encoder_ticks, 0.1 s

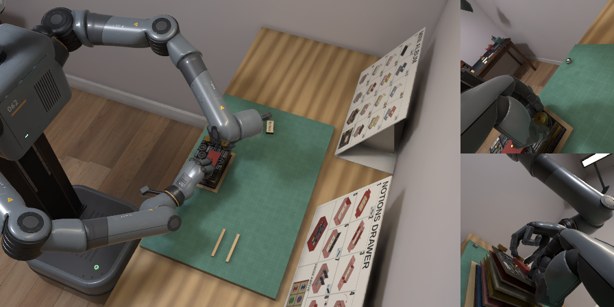R joints 72 41 -93 77 -129 -34 -149, 571 111 91, 27 76 -59, 20 55 81, 0, tips 23 44 80, 23 37 118, 6 44 75, -13 41 66. L joints 85 40 -88 65 110 -112 -162, 587 214 95, 0 0 -100, 92 -39 0, 24, tips 16 -26 123, 25 -68 125, 6 -65 124, -14 -43 56. Torso joints 635. Base. Camera 920 -566 1205, -22 55 -81, 93 38 0
2864,2516,984,2923,586,1662,352,0,23,44,80,23,37,118,6,44,75,-13,41,66,3012,2500,1043,2786,3297,778,206,24,16,-26,123,25,-68,125,6,-65,124,-14,-43,56,635,0,0,2048

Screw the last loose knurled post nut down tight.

2861,2504,988,2914,587,1665,348,0,23,45,80,24,47,123,6,44,75,-13,41,66,3008,2499,1048,2772,3305,778,223,27,17,-25,123,25,-69,125,6,-68,125,-14,-41,61,635,0,0,2048
